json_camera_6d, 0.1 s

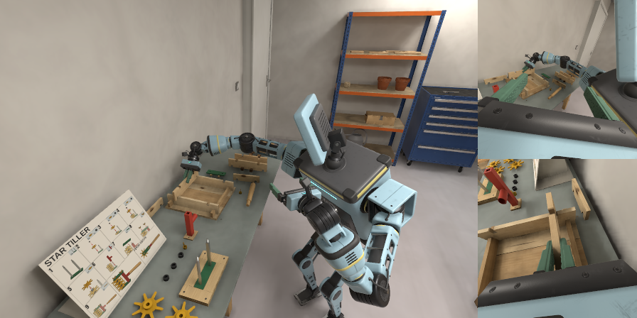R -306 126 1483, -25 91 -33, -94 -15 29, 13. L 173 90 914, -33 -39 86, 94 -14 29, 110. Base. Camera 927, -1 -88 -48
{"right": {"position": [-0.306, 0.126, 1.483], "rotation": [-0.217, -0.385, -0.897, -0.944, -0.150, 0.293], "gripper": 0.013}, "left": {"position": [0.173, 0.090, 0.914], "rotation": [-0.010, -0.910, -0.416, 0.945, -0.145, 0.294], "gripper": 0.110}, "base": [0.000, 0.000, 0.000]}

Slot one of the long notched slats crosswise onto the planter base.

{"right": {"position": [-0.306, 0.136, 1.489], "rotation": [-0.218, -0.387, -0.896, -0.944, -0.151, 0.295], "gripper": 0.000}, "left": {"position": [0.173, 0.090, 0.914], "rotation": [-0.012, -0.909, -0.416, 0.945, -0.146, 0.293], "gripper": 0.110}, "base": [0.000, 0.000, 0.000]}
